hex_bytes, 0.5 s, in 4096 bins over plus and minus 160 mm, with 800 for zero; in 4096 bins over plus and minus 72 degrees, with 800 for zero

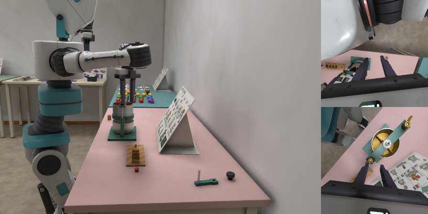R -160 260 1236, 0 100 1, 74 0 67, 43. L -421 87 1434, 0 100 0, -35 -1 93, 46. Base. Camera 474, 1 23 97, 100 -4 0

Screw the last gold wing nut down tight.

99B7B18057FE7F7770A86800800800800800800A3F800800800
